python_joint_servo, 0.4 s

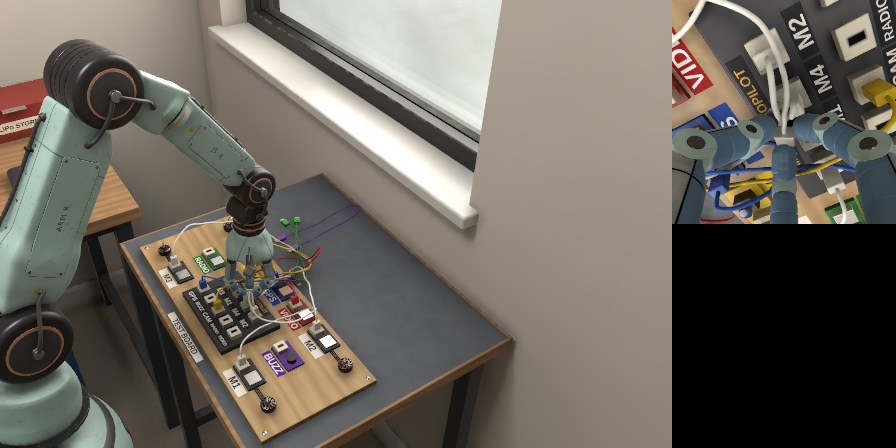R joints 10 17 118 4 40 -115, 374 -62 55, -8 3 -100, -21 98 5, 14, tips 0 -15 148, 13 8 148, -13 7 147. Torso joints 228. Base. Camera -279 -744 934, 64 46 -61, 58 -81 0
arm.servo_j([0.166, 0.304, 2.058, 0.072, 0.694, -2.004])
arm.gripper.move(0.014)
arm.move_thumb(0.000, -0.015, 0.148)
arm.move_index(0.013, 0.008, 0.148)
arm.move_middle(-0.013, 0.007, 0.147)
torso.move(0.228)
base.move(0.000, 0.000, 0.000)

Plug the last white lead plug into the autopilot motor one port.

arm.servo_j([0.166, 0.296, 2.057, 0.072, 0.702, -2.003])
arm.gripper.move(0.000)
arm.move_thumb(0.000, -0.005, 0.143)
arm.move_index(0.000, 0.001, 0.141)
arm.move_middle(-0.002, 0.001, 0.141)
